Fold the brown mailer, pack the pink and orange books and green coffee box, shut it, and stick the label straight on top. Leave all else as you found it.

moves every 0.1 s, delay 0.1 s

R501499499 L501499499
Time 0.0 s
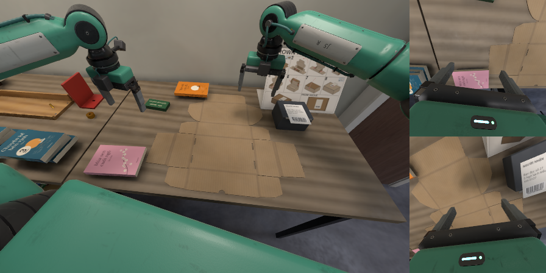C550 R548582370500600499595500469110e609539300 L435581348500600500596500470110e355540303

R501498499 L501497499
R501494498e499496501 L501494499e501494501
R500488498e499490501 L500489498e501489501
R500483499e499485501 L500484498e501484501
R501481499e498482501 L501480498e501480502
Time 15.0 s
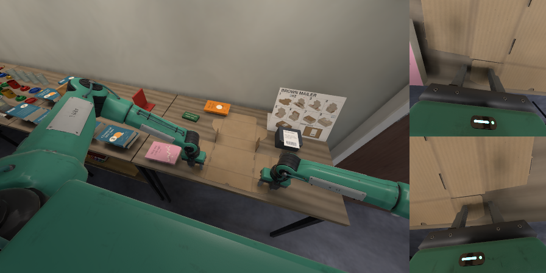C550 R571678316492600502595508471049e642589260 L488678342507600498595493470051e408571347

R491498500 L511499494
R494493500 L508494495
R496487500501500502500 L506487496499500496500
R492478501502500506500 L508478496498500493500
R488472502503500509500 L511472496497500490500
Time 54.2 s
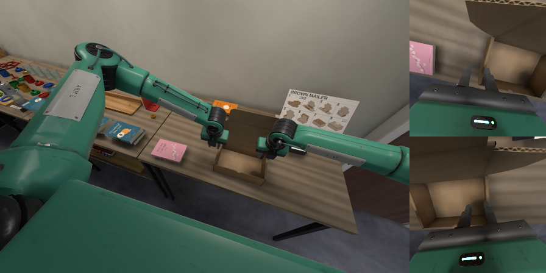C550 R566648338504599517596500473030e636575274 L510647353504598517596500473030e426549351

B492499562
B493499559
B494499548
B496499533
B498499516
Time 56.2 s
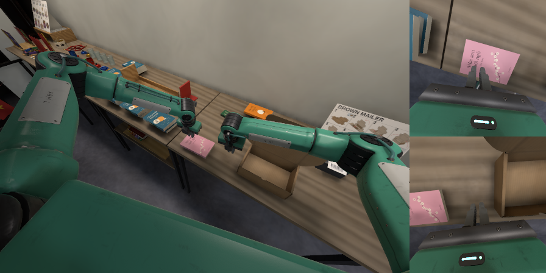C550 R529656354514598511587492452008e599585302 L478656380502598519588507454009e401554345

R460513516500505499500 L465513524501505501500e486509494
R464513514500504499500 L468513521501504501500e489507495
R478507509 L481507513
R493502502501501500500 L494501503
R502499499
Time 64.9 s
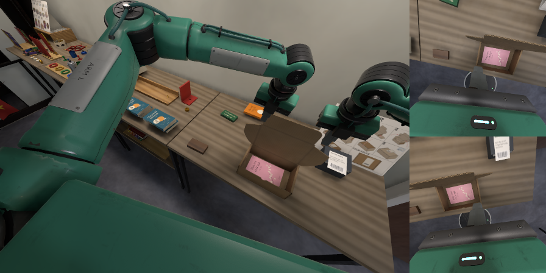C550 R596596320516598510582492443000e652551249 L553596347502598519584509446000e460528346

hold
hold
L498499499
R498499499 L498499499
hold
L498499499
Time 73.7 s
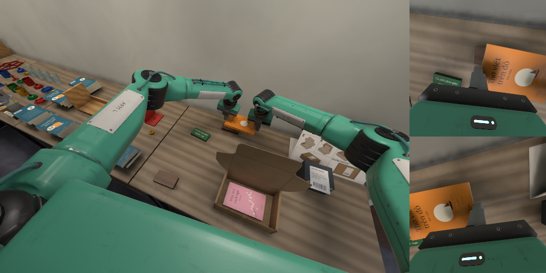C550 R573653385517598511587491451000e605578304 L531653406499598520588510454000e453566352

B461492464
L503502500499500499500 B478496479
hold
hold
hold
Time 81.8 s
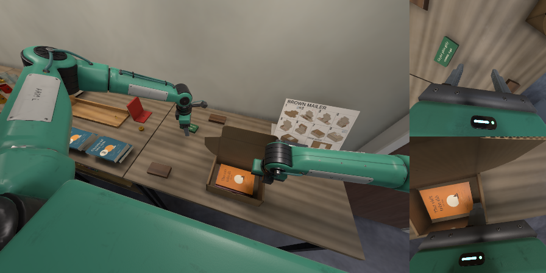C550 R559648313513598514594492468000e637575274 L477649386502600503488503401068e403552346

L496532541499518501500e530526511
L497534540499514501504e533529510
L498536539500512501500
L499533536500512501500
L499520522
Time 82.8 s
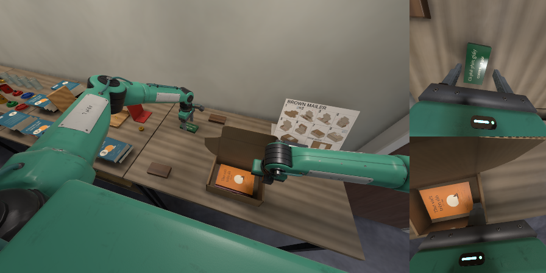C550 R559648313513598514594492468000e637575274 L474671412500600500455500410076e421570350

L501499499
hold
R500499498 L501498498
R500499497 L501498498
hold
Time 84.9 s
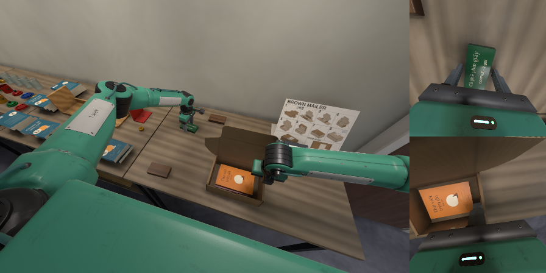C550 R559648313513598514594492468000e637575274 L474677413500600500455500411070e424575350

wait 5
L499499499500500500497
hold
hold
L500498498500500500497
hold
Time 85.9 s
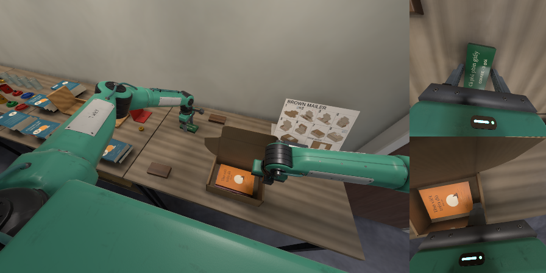C550 R559648313513598514594492468000e637575274 L474677413500600500455499410064e424575350

L500499499500500500497
L500499499
L500499499501500500497
hold
L500499498500500500497
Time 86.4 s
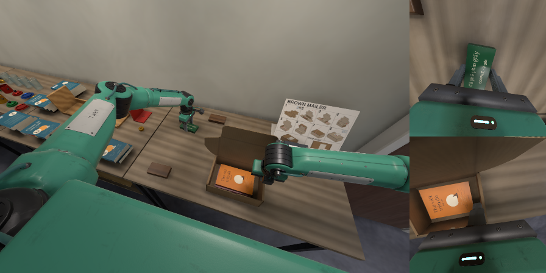C550 R559648313513598514594492468000e637575274 L474677413500600500455500411058e424575350

hold
L500499499500500500497
hold
hold
hold
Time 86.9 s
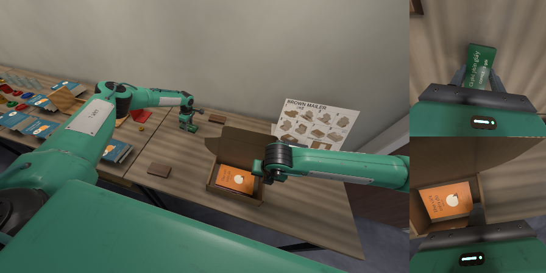C550 R559648313513598514594492468000e637575274 L474677413500600500455500410054e424575350

hold
L500488498
L502466497e495478503
L502458498
L501473498
hold
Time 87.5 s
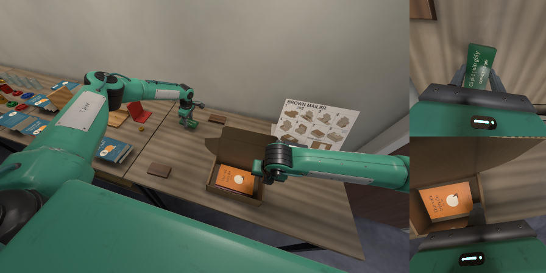C550 R559648313513598514594492468000e637575274 L475665413500600500456500410054e420566350

hold
hold
hold
B499500500
B492498500
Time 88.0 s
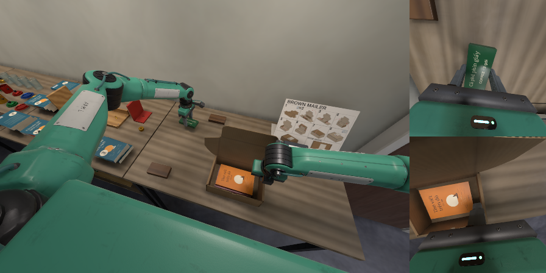C550 R559648313513598514594492468000e637575274 L475665413500600500455500410054e420566350

B479495499
B464491498
B453488498
B448487498
R501499498 B451488498
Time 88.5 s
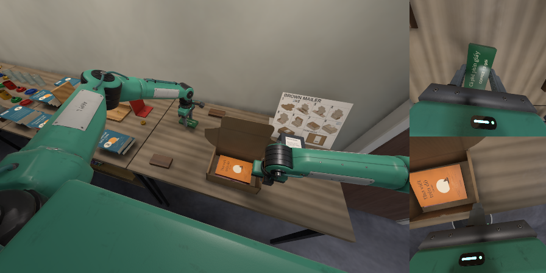C550 R559648313513598514594492468000e637575278 L475664413500600500455500411054e420566354

B460490498
B474494499
hold
hold
hold
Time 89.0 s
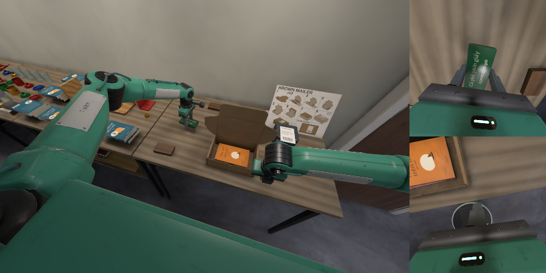C550 R560649314513598514594492468000e637575274 L475665413500600500455500410054e421567350

hold
hold
hold
hold
hold
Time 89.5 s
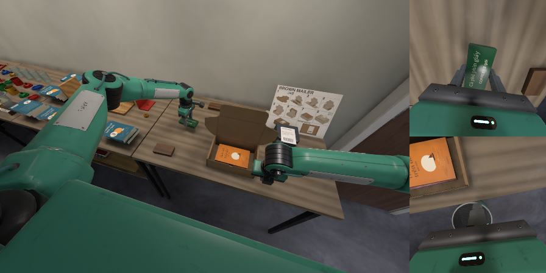C550 R559648313513598514594492468000e637575274 L475665413500600500455500410054e420566351

hold
hold
R518496507500510504510 L499490477500499500500
R537494516500521507511 L498482456
R546493519501526509500 L499478447501498500500e469476493
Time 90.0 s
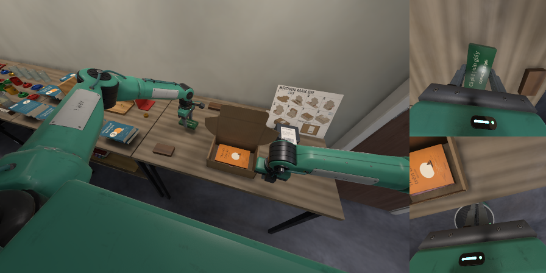C550 R567647316510599512589496454011e642574267 L474662404500600500456500410054e413562348

R544493520501526509507 L502479448500498500500e475478493
R542493525500528510500 L507481449500498500500e483482494
R539492529500531511508 L513484450499497500500e490486496
R536491532501533511500 L518486450499497500500e499487499
R533490534501534512508 L522487451499497500500
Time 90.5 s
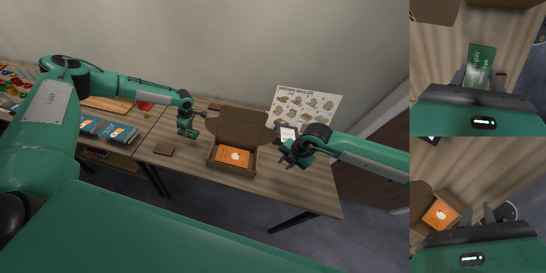C550 R589644331497599511550511414026e649572254 L479653377500600500460500408054e404552346

R528490534501535512500 L528488455500497500500
R524490534501535512508 L535491460500497500500
R517491532501536512500 L543495467500497500500e534498511
R511492530500536513508 L547498474499497500500e543500512
R506492529500536513500 L551500481499498500500e547504511
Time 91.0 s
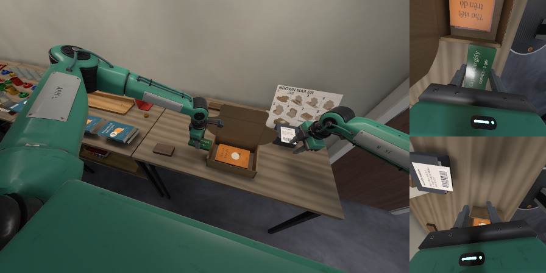C550 R601638350482597519476515404050e648574254 L501649357499600500466500406054e417549350

R503492528501536512508e495502510 L552502486500498500500e550509510
R500492528501536512500 L552504492500498500500e552512507
R497491528501536512508 L552506496e552512504
R490492529501536512500 L551510498500499499500e550516501
R485492528501533512500 L547516498e547519498
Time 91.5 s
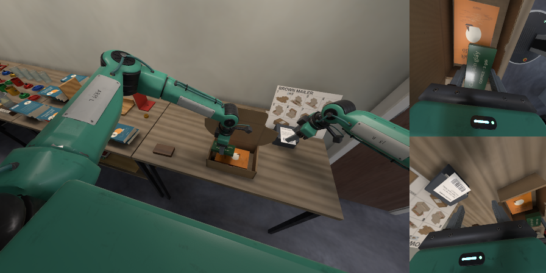C550 R600636366479592534419503441066e645576260 L530654353499600500469499405054e444555352

R488495517500521508500 L530530498
R495497505 L512541499
L501534500
L498518499
L498506499
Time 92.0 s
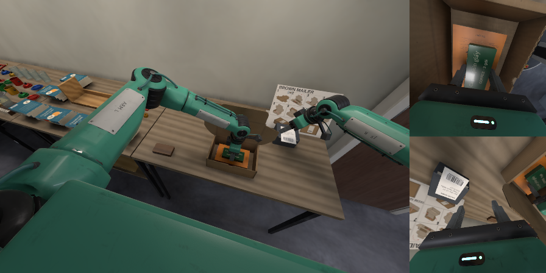C550 R598634369479591537413499451066e644576262 L536668353500600500469500405054e455566351

hold
hold
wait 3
R498499499
R497499499
hold
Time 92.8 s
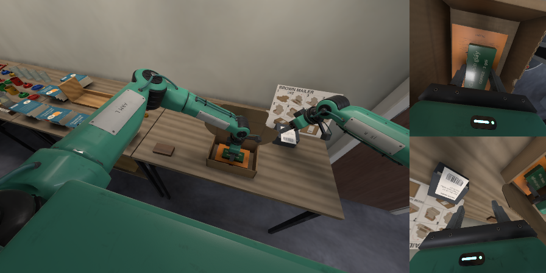C550 R598634369479591537413499451066e644576263 L535668353500600500469500405054e455566351

hold
hold
R499498500 L499499499
hold
hold
hold
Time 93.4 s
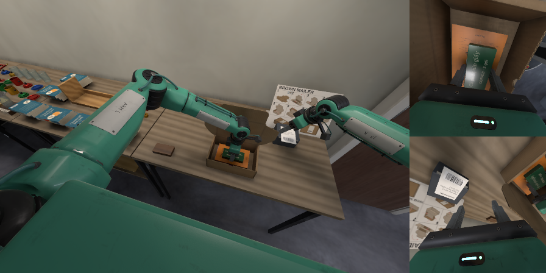C550 R598634369479591537413499451066e643576263 L535668353500600500469500405054e455566351

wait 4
L499499499500500500516
L499500499
hold
L498500500
L498494499
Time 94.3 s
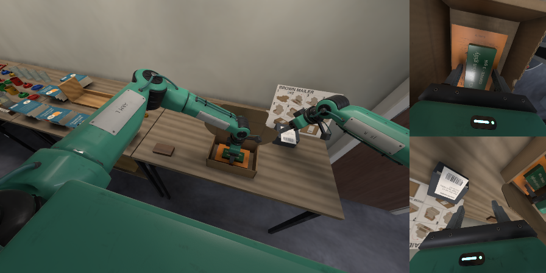C550 R598634369479591537413499451066e644576263 L535668353499600500469500405070e455566351

L498475499
L499455498501499500491
Re498501503 L499446498e492467502
L499445500502500499487e491467501
L500445502503501499500e493467499
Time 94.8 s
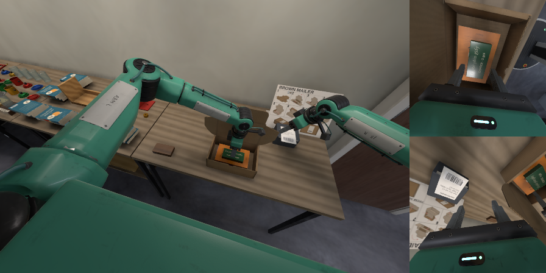C550 R598634369479591537413499451066e643576263 L536647353500600502469502405048e450553352

L500447503504500499486e493469498
L501446503505500498500e492470497
L501444505505500498485e493469496
L501446506503500499500e495473495
L502447510501500500489e497477495
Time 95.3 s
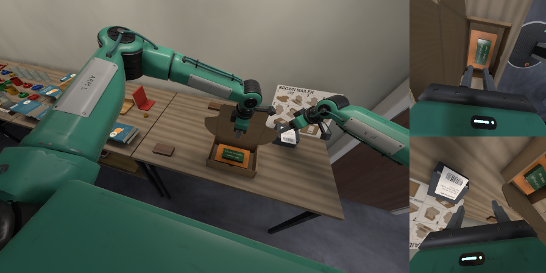C550 R598634369479591537413499451066e644576263 L536620355503600509469510405019e446535350

R499499499 L504451516496500501500e503485496
L506459524492500502495e511494498
L509475534493500502500e521504500
L510491537495500502500e523510500
L506499523
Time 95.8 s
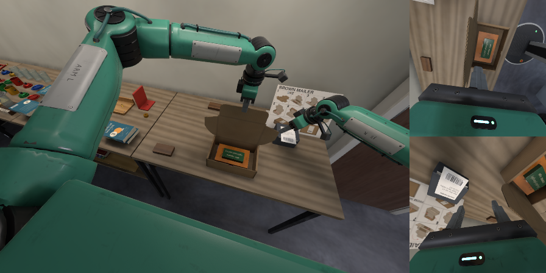C550 R598634369479591537413499451066e644576263 L541600371500600500469500405000e452532349

L502500507
L498499499
hold
hold
hold
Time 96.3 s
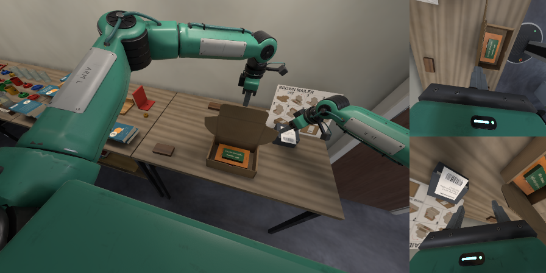C550 R598634369479591537413499451066e644576263 L542600373499600500469500405000e453532349

L499501501
hold
L498500499
hold
hold
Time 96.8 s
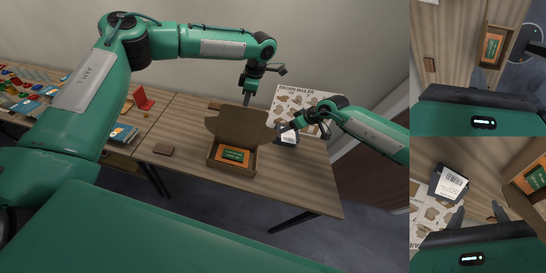C550 R598634369479591537413499451066e644576262 L542601373499600500469500405000e453533348

L498500500
L499504500
L499509500
L497509496
L495507491501500499500
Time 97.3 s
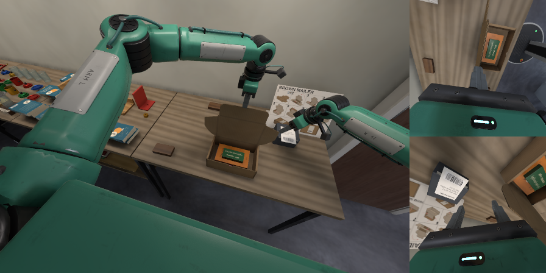C550 R598634369479591537413499451066e644576263 L542603373499600500469500405000e453534349

L492508481507500498500
L490511473513500497500
L489517470515500496500e483488498
L490523473516500495500
L491530477514500496500
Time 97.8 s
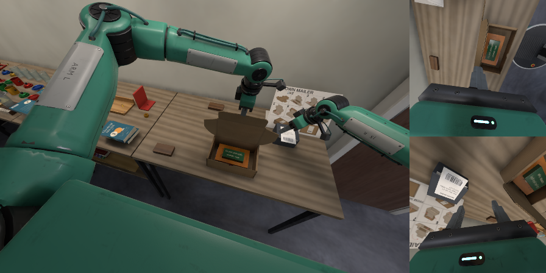C550 R598634370479591537413499451066e644576264 L538608360508597525471526408000e445528349

L492534481512500497500
L493534484509500498500
L494533487507500499500
L496534494505500499500e509516504
L498536502504500499500e510519504
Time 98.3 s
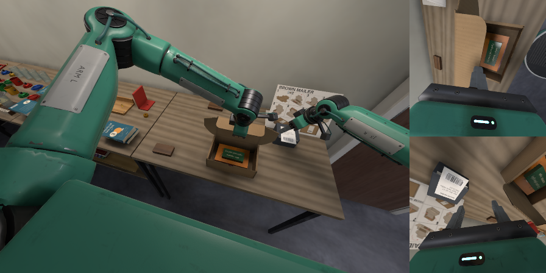C550 R598634369479591537413499451066e644576263 L536624353512592537472538412000e447533350

L501534511e510521504
L502531516501500500500
L501519511
hold
hold
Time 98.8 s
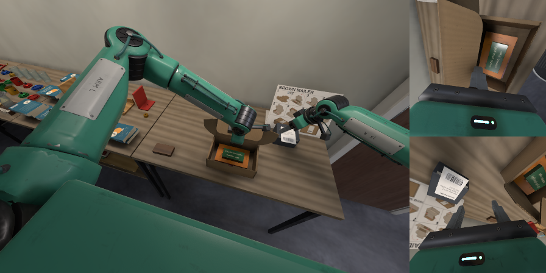C550 R598634369479591537413499451066e644576263 L537636358512591539472541413000e450540350

hold
hold
L499500500
L499497499
L496480489499500500500
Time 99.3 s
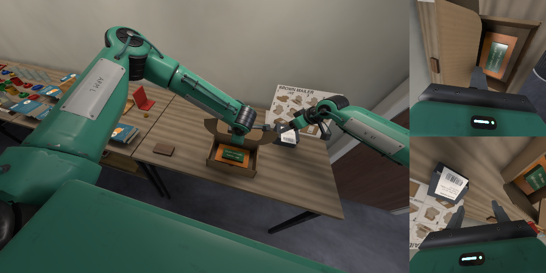C550 R598634369479591537413499451066e644576263 L536635357512591539472540413000e450540350

L492462481498500500500
L487452482496500501500e483470494
L482452489494500502510e477470493
L472461503491498499509
L464472515490495496514
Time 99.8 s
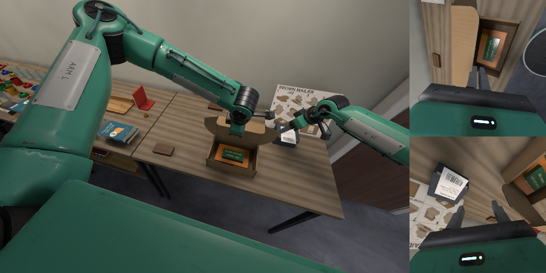C550 R598634369479590537413499451066e643576263 L529614353511595531472533410008e437527349

L458483525489492493500
L459490530490490491514e444512494
L461496534491488490500e450515492
L465499536492487490511e458517492
L470505540493486491500e468520494
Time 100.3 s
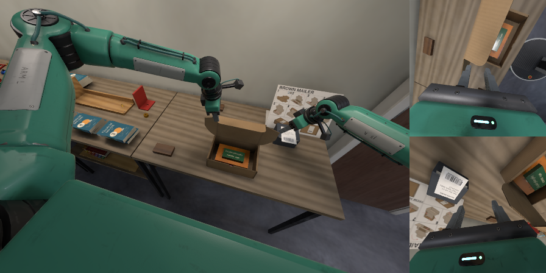C550 R598634369479591537413499451066e644576263 L509609370522596516495518402043e408533345

L475509544494485491510e479521497
L479513545494484491500e487520499
L480516545495483491509
L482524540496483491500
L485531535497484492504
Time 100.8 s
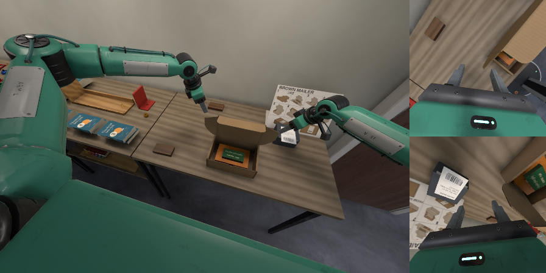C550 R598634369479591537413499451066e644576262 L498618394533593514526505404062e399544343

L490541525498486493500
L496544514499489495500e507523505
L499529505500493497500
L501509500
L500500498501500500500
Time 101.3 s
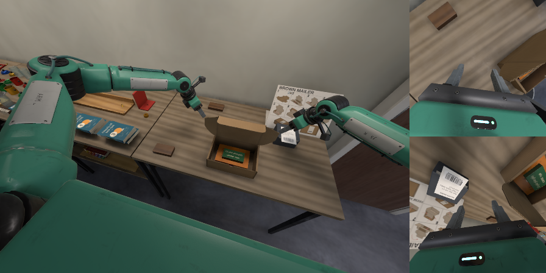C550 R598634369479591537413499451066e644576262 L495635402538591518543500410066e400553344

hold
R498499497 L500499496
R491499488 L500500486
R484498478 L500500475
R485498473 L497500471
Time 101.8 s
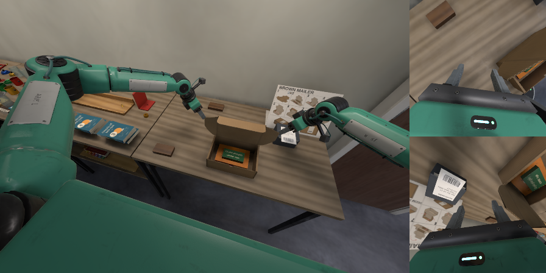C550 R593634363479591537413500451066e645576260 L495635395538591518542500409066e398553343

R488500473 L494500472
R489502476 L495502475e493496496
R488503479500500500500 L498503477
R485503482 L503503477
R480502486500498500500 L508502477500502500500
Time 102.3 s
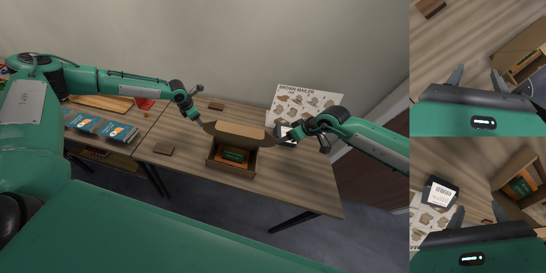C550 R588634353480591537413500451065e648576254 L493635384538591518542500409066e393550341

R475501494500486501500 L517500480500514500500
R472499502500473501500e490501519 L525499486499527500500
R473499507500467500500e487499525 L527498492499533500500
R475499509500466500500 L526499493499534499500
R477499507500467500500 L524499492500533499500
